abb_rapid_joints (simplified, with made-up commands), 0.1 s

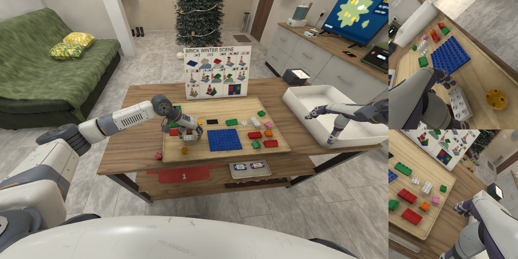R joints 80 94 -76 116 -96 58 -166, 472 -431 992, 0 0 -100, 98 18 0, 96, tips 15 -12 123, 21 106 124, 4 106 125, -13 107 122, -28 104 102. L joints 59 39 -70 100 84 -60 -29, 501 61 838, 0 0 -100, -15 99 0, 75, tips 15 -2 125, 24 -92 126, 7 -92 125, -10 -40 66, -22 -39 60. Torso joints 660. Base. Head 5 51. Camera 126 7 1365, 62 6 -78, 9 -100 0
T_ROB_R: MoveAbsJ [80.5,93.7,-76.1,115.7,-96.0,57.5,-165.9], v10, fine, tool0;
T_ROB_R: g_MoveTo 96.0;
T_ROB_R: Set_thumb [14.9,-12.0,123.1];
T_ROB_R: Set_index [21.1,105.6,124.2];
T_ROB_R: Set_middle [4.0,106.3,125.3];
T_ROB_R: Set_ring [-12.5,106.7,121.6];
T_ROB_R: Set_little [-28.1,104.4,102.2];
T_ROB_L: MoveAbsJ [58.9,38.9,-70.4,100.4,83.5,-60.0,-28.7], v10, fine, tool0;
T_ROB_L: g_MoveTo 75.0;
T_ROB_L: Set_thumb [15.0,-1.8,124.8];
T_ROB_L: Set_index [23.5,-91.7,125.7];
T_ROB_L: Set_middle [6.6,-91.8,125.3];
T_ROB_L: Set_ring [-10.1,-40.2,66.2];
T_ROB_L: Set_little [-21.5,-39.2,60.0];
Set_torso [659.7];
Set_base [0.0,0.0,0.0];
Set_head [5.1,51.3];

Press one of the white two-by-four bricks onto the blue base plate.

T_ROB_L: MoveAbsJ [57.4,38.6,-70.9,99.3,82.6,-58.6,-29.9], v100, fine, tool0;
T_ROB_L: g_MoveTo 74.8;
T_ROB_L: Set_thumb [15.1,-2.0,124.9];
T_ROB_L: Set_index [23.3,-92.0,125.9];
T_ROB_L: Set_middle [6.8,-91.8,125.3];
T_ROB_L: Set_little [-21.3,-39.2,60.1];
Set_base [-0.1,0.0,0.0];
